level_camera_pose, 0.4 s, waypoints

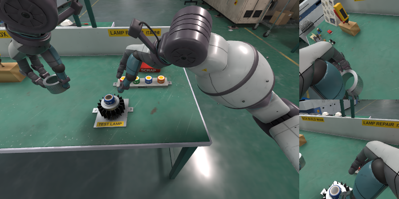R -96 275 330, -57 81 -14, -23 1 97, 31, tips 22 23 153, 22 94 155, 8 54 93. L -298 260 309, 0 100 1, 96 0 -29, 49, tips 22 -23 153, 30 -93 155, 6 -91 154. Camera 421, 0 75 67, 100 0 0
R476569333443581486477501597031t500500500i500500500m500500500 L425565327500600501596500471049t500500500i500500500m500500500

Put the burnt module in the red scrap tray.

R466583330443581486477501597032 L425565327500600501596500471034t502473494i499519496m501508498
